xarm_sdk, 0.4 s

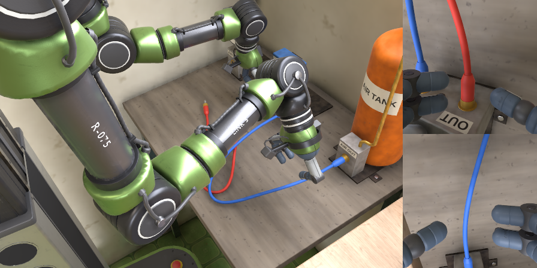R 448 -143 121, 3 11 -99, -10 99 10, 38, tips 0 -29 129, 12 27 130, -12 27 130. L 539 156 77, 8 -43 -90, -4 90 -43, 35, tips 0 26 128, 12 -26 130, -12 -26 130. Base. Camera 111 -561 794, 22 66 -72, 91 -41 -11
right.set_servo_cartesian([448.5, -143.1, 121.5, 174.1, 2.6, -174.2])
right.set_gripper_position(259)
right.move_thumb(0.0, -28.6, 129.3)
right.move_index(11.5, 26.9, 130.5)
right.move_middle(-11.5, 26.9, 130.3)
left.set_servo_cartesian([539.0, 156.3, 77.0, -154.4, 3.1, -176.0])
left.set_gripper_position(238)
left.move_thumb(0.0, 26.3, 128.3)
left.move_index(11.5, -25.9, 130.1)
left.move_middle(-11.5, -26.4, 130.4)
base.move(0.0, 0.0, 0.0)

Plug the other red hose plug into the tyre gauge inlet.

right.set_servo_cartesian([448.1, -142.9, 121.7, 174.1, 2.6, -174.2])
right.set_gripper_position(260)
right.move_thumb(0.0, -29.0, 129.1)
right.move_index(11.5, 27.3, 130.3)
right.move_middle(-11.5, 27.3, 130.2)
left.set_servo_cartesian([502.8, 182.8, 87.3, -154.3, 2.3, -158.4])
left.set_gripper_position(259)
left.move_thumb(0.0, 27.5, 128.7)
left.move_index(11.5, -26.7, 130.0)
left.move_middle(-11.5, -27.3, 130.3)
base.move(0.1, 0.0, 0.0)
